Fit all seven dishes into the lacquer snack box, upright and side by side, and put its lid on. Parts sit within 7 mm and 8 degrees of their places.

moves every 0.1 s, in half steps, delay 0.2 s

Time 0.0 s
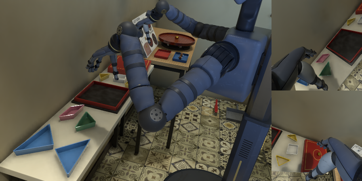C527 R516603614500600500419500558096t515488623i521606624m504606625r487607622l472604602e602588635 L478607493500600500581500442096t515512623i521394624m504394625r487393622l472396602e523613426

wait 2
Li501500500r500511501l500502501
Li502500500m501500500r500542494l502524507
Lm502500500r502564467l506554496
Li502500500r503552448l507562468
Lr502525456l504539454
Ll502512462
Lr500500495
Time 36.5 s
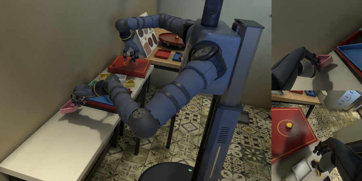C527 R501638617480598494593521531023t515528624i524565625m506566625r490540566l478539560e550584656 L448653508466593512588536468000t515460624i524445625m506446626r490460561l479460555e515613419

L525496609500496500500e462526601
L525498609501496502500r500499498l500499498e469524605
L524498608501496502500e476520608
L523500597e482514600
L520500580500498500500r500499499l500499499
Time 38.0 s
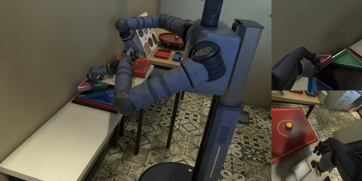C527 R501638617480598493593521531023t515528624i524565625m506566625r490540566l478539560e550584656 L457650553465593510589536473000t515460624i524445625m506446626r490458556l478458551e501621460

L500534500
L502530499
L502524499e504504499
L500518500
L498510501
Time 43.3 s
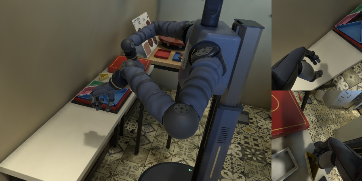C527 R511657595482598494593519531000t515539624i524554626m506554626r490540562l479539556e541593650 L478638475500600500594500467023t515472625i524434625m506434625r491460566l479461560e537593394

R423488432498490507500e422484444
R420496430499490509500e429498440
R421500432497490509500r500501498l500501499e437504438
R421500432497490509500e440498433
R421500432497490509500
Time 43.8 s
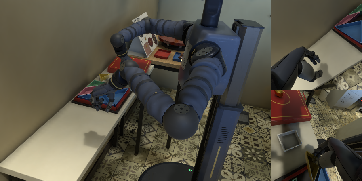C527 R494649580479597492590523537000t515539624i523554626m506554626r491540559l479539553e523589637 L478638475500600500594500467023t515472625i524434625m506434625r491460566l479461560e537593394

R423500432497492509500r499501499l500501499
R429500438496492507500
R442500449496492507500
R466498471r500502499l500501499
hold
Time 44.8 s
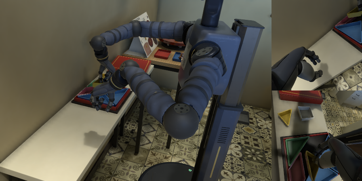C527 R469649558471595485583533545000t515539624i523554626m506554626r490543556l478542551e507589614 L478638475500600500594500467023t515472625i524434625m506434625r491460566l479461560e537593394

R500534500
R501532502
R501528502
R500522500
R499514498
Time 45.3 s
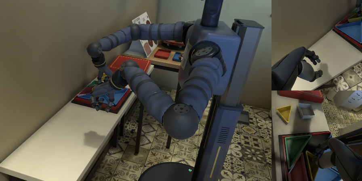C527 R468658558477596487585526545000t515539624i523554626m506554626r490543556l478542551e506594610 L478638475500600500594500467023t515472625i524434625m506434625r491460566l479461560e537593394

R502508499
hold
R501500502
hold
Rt501509497i500496498m499495497
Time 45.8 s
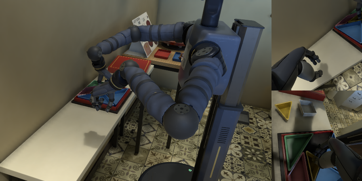C527 R468661558477596487585526546000t515539624i523554626m506554626r490543556l478542551e506596610 L478638475500600500594500467023t515472625i524434625m506434625r491460566l479461560e537593394

Rt500503499i500499499m500498499
R500498500t500499500i500501500m500501500
R500496500t500498500i499502500m500502500
R500494500t500497500i500503500m500504500
R500482500t500496500i500504500m500505500
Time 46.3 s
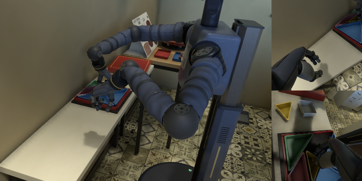C527 R468661558477596487585527546002t515538625i524555625m506554626r490543556l478542551e506596610 L478638475500600500594500467023t515472625i524434625m506434625r491460566l479461560e537593394

R502466501500502500500t500491500i500510500m500510500r500500503l500499504
R510450512501514498500r500499504l500499503e501464516
R516444524502530493500i500506500r500498507l501498506e504450526
R527460540503548489500r500499504l500500503e514466540
R535484552504564484500r500501504l500500503e526494551
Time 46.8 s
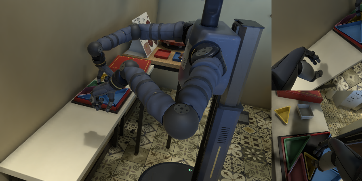C527 R469654559477597489587526542020t515530625i523564625m506564625r490542558l478541553e506591612 L478638475500600500594500467023t515472625i524434625m506434625r491460566l479461560e537593394

R537498560503570482500r500500502l500500502
R536504564500572481500r500500502
R534508565496572480500
R530506564495572483500r500499501l501500501
R529506567493572483500r500499501e565506570
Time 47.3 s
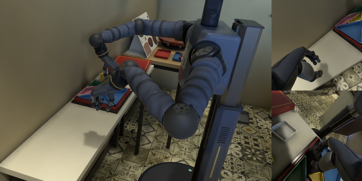C527 R478649574488599501598512488024t515528625i523566625m506566626r490541564l478540558e514589626 L478638475500600500594500467023t515472625i524434625m506434625r491460566l479461560e537593394

R527506569491572484500
R523506570488570487500r500500501l500499501
R522508571486570490500r500500501
R518508572484572490500
R516506573485572492500
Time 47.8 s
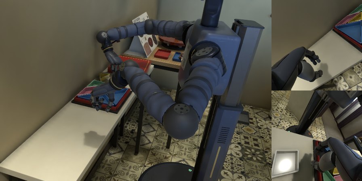C527 R486651592503600496569495428024t515528625i523566625m506566626r490540565l479540559e532592645 L478638475500600500594500467023t515472625i524434625m506434625r491460566l479461560e537593394

R516506574484570495500
R516506573482570497500
R512506565485564498500
R509506556487552500500
R506504532492530502500
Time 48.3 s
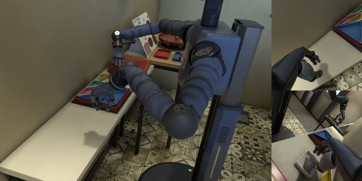C527 R490653611502598479509479403024t515528625i523566625m506566626r490540566l479539560e558591658 L478638475500600500594500467023t515472625i524434625m506434625r491460566l479461560e537593394

hold
R500500500500502500500
hold
R500500500
hold
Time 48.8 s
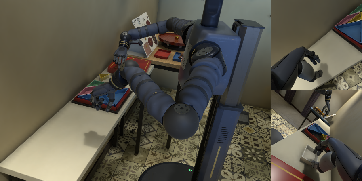C527 R491654618495596473484473405024t515528625i523566625m506566626r490540566l479539560e568589660 L478638475500600500594500467023t515472625i524434625m506434625r491460566l479461560e537593394

hold
R499500498
R499500496
hold
hold
hold
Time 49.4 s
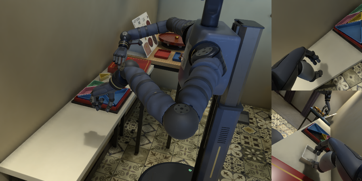C527 R491654618496596473484473405024t515528625i523566625m506566626r490540566l479539560e567589660 L478638475500600500594500467023t515472625i524434625m506434625r491460566l479461560e537593394

R502522499t500506500i500495500m500495500
R502544501
R502548501i500495500m500494500
R500538500t500505500i500495500m500494500
R500522500t500505500i500495500m500494500
R500510500t500505500i500495500m500494500
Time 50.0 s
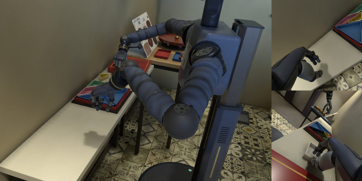C527 R492661618496596473484473405014t515533625i523561625m506561626r490540566l479539560e566591660 L478638475500600500594500467023t515472625i524434625m506434625r491460566l479461560e537593394

Rt500505500i500495500m500494500
Rt500505500i500495500m500495500
R500500500t500502499i500498500m500498499
Rt501508497i499497498m500496497r500500499l500500499
Rt502514494i499495497m499493495r500500497l501500497
